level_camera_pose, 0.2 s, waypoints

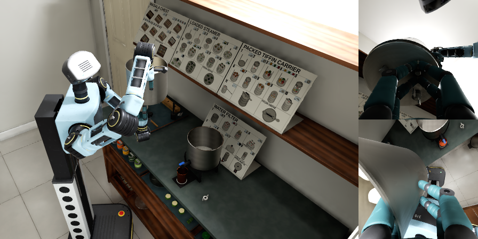R -116 708 1129, -1 95 30, 7 30 -95, 0, tips 18 -7 129, 19 7 131, -19 8 131, -19 -5 130. L -159 837 1183, -1 -100 1, 5 -2 -100, 0, tips 18 7 131, 19 -8 131, -19 -8 130, -19 7 130. Base. Camera 1317, 3 62 78, 100 -5 0
R471677532499595530507530405000t500500500i500500500m500500500r500500500 L460709546499400501505498400000t500500500i500500500m500500500r500500500 B500500500

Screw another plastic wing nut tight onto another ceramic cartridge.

R471675532498594534507534406000t500526482i500459465m500460466r500538466 L460710546500400501543499410000t500486493i500523487m500522487r500479488
